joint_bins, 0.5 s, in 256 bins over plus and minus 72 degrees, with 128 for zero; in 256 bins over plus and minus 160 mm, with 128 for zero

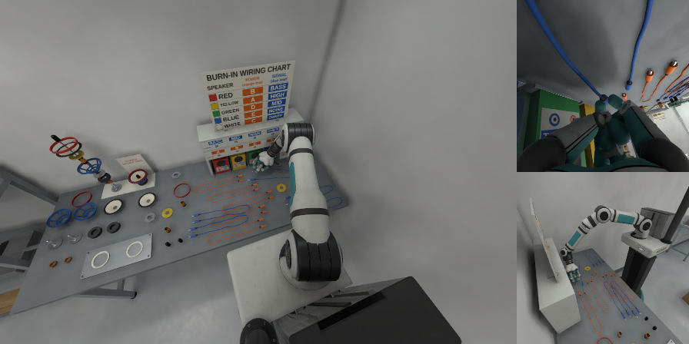R joints 19 71 69 41 59 -146, 669 -58 33, 2 59 -81, -18 80 57, 23, tips 0 33 67, -11 14 90, 12 9 143, -9 5 141, 17 5 83. Torso joints 780. Base. Camera 15 160 918, 57 -20 -80, -33 -94 0

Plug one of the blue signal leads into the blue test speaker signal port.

114 95 164 80 92 206 12 128 128 128 128 128 128 128 128 128 128 128 128 128 128 128 128 128 128 128
